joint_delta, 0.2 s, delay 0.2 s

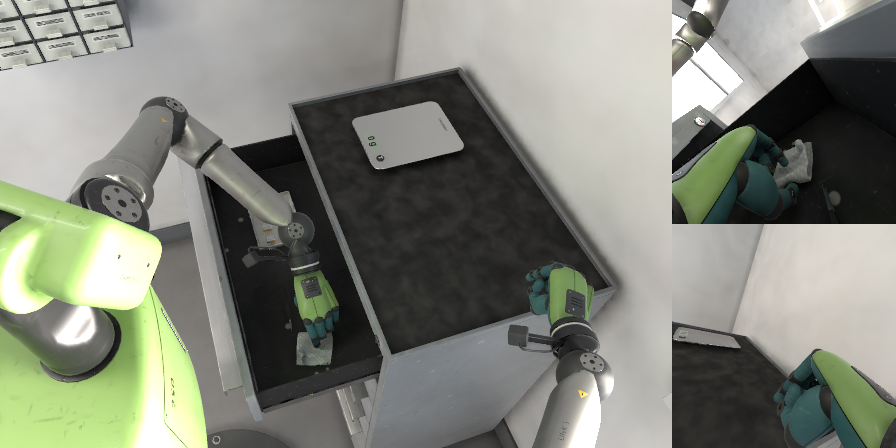R joints 84 21 -100 60 -7 26 111, 701 51 240, 6 65 -76, 57 60 56, 0, tips 21 44 80, 18 48 125, 6 43 74, -10 40 66, -22 38 60. L joints 39 67 -79 113 119 -34 -83, 329 161 20, 0 -30 -95, 0 95 -30, 14, tips 15 -27 123, 15 -68 125, 6 -43 74, -10 -41 65, -21 -39 59. Camera 230 -289 1049, 18 56 -81, 95 -30 0

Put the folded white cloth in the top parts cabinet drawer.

Rt500501501i500500500m500500500r500500500l500500500 L526531506538478485550503t500502502i499500500m500500500r500500501l500500500
